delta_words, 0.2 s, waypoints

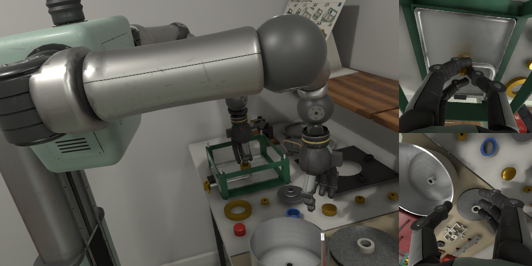R 208 492 661, -1 100 -1, 64 2 77, 49, tips 0 -35 145, 23 32 146, 0 33 146, -23 33 147. L 73 573 1059, 1 100 -1, 19 -1 -98, 11, tips 0 10 145, 23 2 143, 0 -19 147, -23 2 143. Base. Camera 1448, -7 38 92, 99 17 0

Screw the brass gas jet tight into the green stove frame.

R right 0 close 1t500499500i500500500m500500500r500500500 L left 2 up 1 away 2 cw 4 close 11t500485492i500499500m500516494r500500500 B500500500
